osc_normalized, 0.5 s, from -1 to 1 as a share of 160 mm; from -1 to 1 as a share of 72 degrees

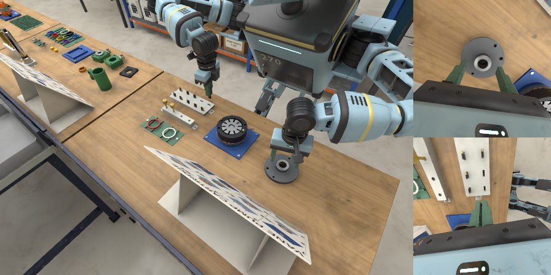R 394 -170 914, 0 0 -100, -99 -16 0, 3. L 486 223 878, 1 0 -100, 33 -94 0, 66. Base. Camera 939 324 1522, -45 -44 -77, -64 77 -7

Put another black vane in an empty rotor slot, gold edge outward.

[0.325, 0.554, 0.249, -0.004, 0.003, 0.689, 1.00, 0.000, 0.000, 0.000, 0.000, 0.000, 0.000, -0.20, 0.000, 0.000, 0.000]
